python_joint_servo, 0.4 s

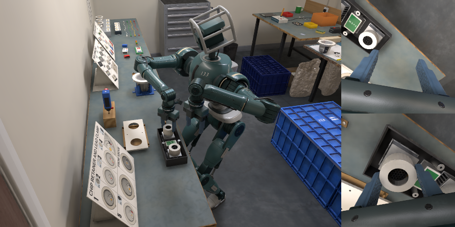R joints 100 2 -101 98 -81 79 -112, 361 71 89, 0 -1 -100, -42 91 -1, 58. L joints 127 68 -103 117 -68 103 -120, 359 300 243, -1 0 -100, -17 98 0, 67. Torso joints 326. Base. Camera 950 1037 971, -44 -70 -57, -85 53 0
right.servo_j([1.753, 0.043, -1.760, 1.703, -1.415, 1.375, -1.951])
right.gripper.move(0.058)
left.servo_j([2.215, 1.195, -1.799, 2.049, -1.186, 1.799, -2.097])
left.gripper.move(0.067)
torso.move(0.326)
base.move(0.000, 0.000, 0.000)

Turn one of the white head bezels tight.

right.servo_j([1.748, 0.041, -1.766, 1.700, -1.421, 1.372, -1.952])
right.gripper.move(0.050)
